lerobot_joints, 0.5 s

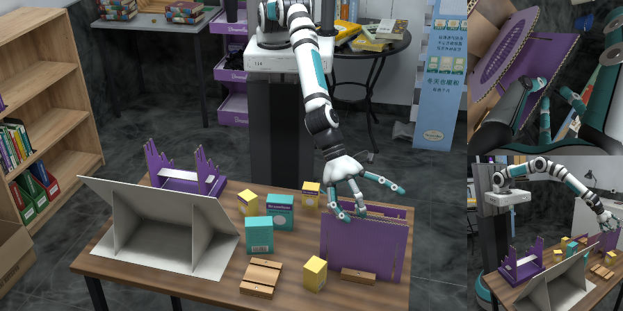R joints -18 64 60 41 21 -1, 854 318 212, 52 42 -74, 85 -36 40, 39, tips 0 -10 147, 110 -36 130, 22 30 147, -22 29 147, -35 -11 147. Torso joints 761. Base. Camera 1863 260 1035, -81 -21 -54, -21 98 -6
{"j1.pos": -17.7, "j2.pos": 63.6, "j3.pos": 59.7, "j4.pos": 41.4, "j5.pos": 21.3, "j6.pos": -1.3, "grip.pos": 25, "thumb_x.pos": 0.0, "thumb_y.pos": -9.6, "thumb_z.pos": 146.7, "index_x.pos": 110.4, "index_y.pos": -36.1, "index_z.pos": 130.0, "middle_x.pos": 21.6, "middle_y.pos": 29.9, "middle_z.pos": 146.6, "ring_x.pos": -21.6, "ring_y.pos": 29.3, "ring_z.pos": 147.1, "little_x.pos": -35.2, "little_y.pos": -11.4, "little_z.pos": 146.7, "t1.pos": 760.7, "forward.pos": 0.0, "left.pos": 0.0, "turn_left.pos": 0.0}

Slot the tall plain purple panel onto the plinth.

{"j1.pos": -19.0, "j2.pos": 68.1, "j3.pos": 55.4, "j4.pos": 40.5, "j5.pos": 20.3, "j6.pos": 0.4, "grip.pos": 25, "thumb_x.pos": 0.0, "thumb_y.pos": -9.7, "thumb_z.pos": 146.8, "index_x.pos": 111.4, "index_y.pos": -36.5, "index_z.pos": 129.0, "middle_x.pos": 21.1, "middle_y.pos": 29.9, "middle_z.pos": 147.3, "ring_x.pos": -21.7, "ring_y.pos": 29.3, "ring_z.pos": 147.0, "little_x.pos": -35.7, "little_y.pos": -11.4, "little_z.pos": 146.8, "t1.pos": 760.7, "forward.pos": 0.0, "left.pos": 0.0, "turn_left.pos": 0.0}
